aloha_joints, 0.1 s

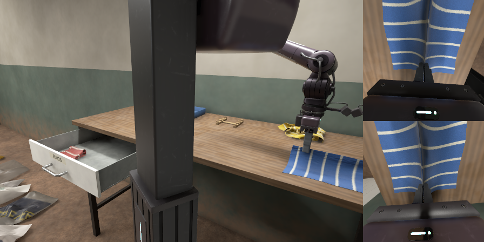R joints 84 32 -122 80 -55 0 24, 501 -210 905, -1 0 -100, 90 43 -1, 2. L joints 72 4 -106 76 -68 -14 97, 419 -33 906, 0 0 -100, -90 -43 0, 2. Torso joints 896. Base. Camera -286 -419 1202, 46 84 -28, 88 -48 0
[1.248, 0.074, -1.857, 1.329, -1.190, -0.245, 1.701, 0.02, 1.460, 0.565, -2.124, 1.399, -0.954, 0.005, 0.420, 0.02, 0.896, 0.000, 0.000, 0.000]

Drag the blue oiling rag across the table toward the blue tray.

[1.283, 0.091, -1.826, 1.387, -1.245, -0.238, 1.732, 0.00, 1.504, 0.594, -2.102, 1.466, -1.005, -0.002, 0.451, 0.00, 0.896, 0.000, 0.000, 0.000]
